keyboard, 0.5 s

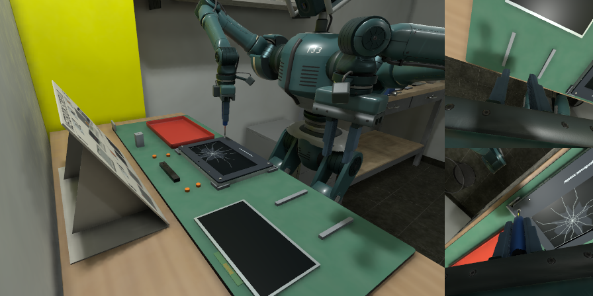R 16 281 898, 0 100 0, 14 0 -99, 17. L 229 212 454, 0 100 0, -65 0 76, 30. Base. Camera 392, 1 41 91, 100 -2 0

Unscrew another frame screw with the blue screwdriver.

R> f6 q44 x17
